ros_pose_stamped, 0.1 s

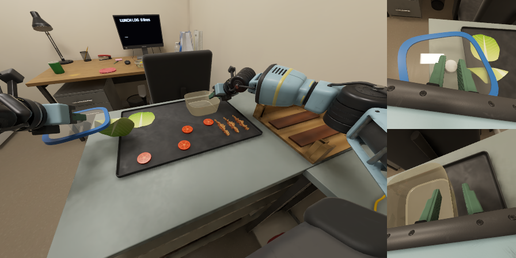R 784 -367 54, 74 11 -66, -1 -98 -17, 40. L 684 191 134, 75 -20 -62, -26 -97 0, 22. Base. Head -22 41. Camera 240 -31 375, 70 -28 -66, -37 -93 0
right_pose: {position: {x: 0.7843, y: -0.3674, z: 0.0540}, orientation: {x: -0.911, y: 0.042, z: -0.404, w: 0.077}}
right_gripper: {position: 0.0396}
left_pose: {position: {x: 0.6836, y: 0.1914, z: 0.1339}, orientation: {x: 0.894, y: -0.116, z: 0.430, w: 0.058}}
left_gripper: {position: 0.0221}
base: {forward: 0.0000, left: 0.0000, turn_left: 0.000}
head: {pan: -0.376, tilt: 0.717}

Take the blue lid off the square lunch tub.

right_pose: {position: {x: 0.7824, y: -0.3667, z: 0.0550}, orientation: {x: -0.911, y: 0.042, z: -0.403, w: 0.077}}
left_pose: {position: {x: 0.6837, y: 0.1913, z: 0.1338}, orientation: {x: 0.894, y: -0.116, z: 0.430, w: 0.058}}
left_gripper: {position: 0.0138}
base: {forward: 0.0000, left: 0.0001, turn_left: 0.000}
